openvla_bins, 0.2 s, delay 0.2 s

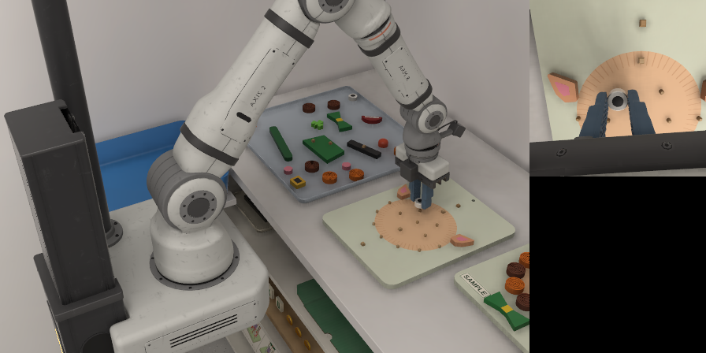R 330 47 1496, 12 77 62, 54 48 -69, 22. Base. Camera 1808, -3 -81 -58

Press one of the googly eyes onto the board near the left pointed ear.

129 131 131 128 128 128 0 128 128 128
